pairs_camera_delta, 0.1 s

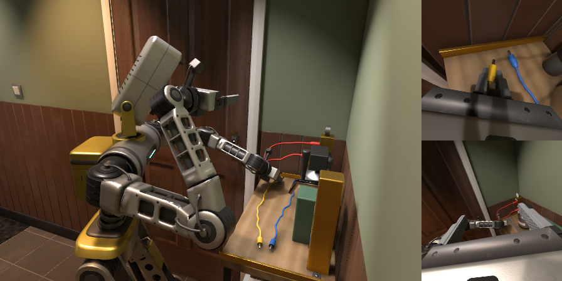R 18 -128 795, 56 -20 80, 82 23 -52, 110. L 320 179 1324, 63 41 66, 62 24 -74, 16. Base. Camera 621, 0 -95 -32

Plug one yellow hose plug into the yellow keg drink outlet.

R: position x=+0 y=+0 z=+0 | L: position x=-41 y=-12 z=-14 rotation rx=-1.8 ry=-1.5 rz=-1.8 grip=-16 | base forward=+0 left=+0 turn_left=+0.0
